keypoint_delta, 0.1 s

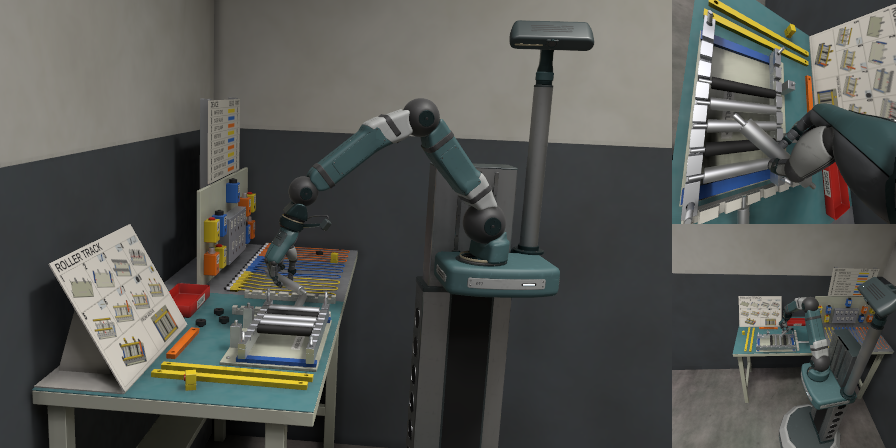R -113 491 1739, 15 92 36, -73 35 -59, 8, tips 15 30 124, 15 62 125, 7 44 63. Base. Camera 628, 1 19 98, 100 -4 0

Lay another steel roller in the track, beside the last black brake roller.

R503503454489495512506492518t501513496i502486496m500500500 B500500500
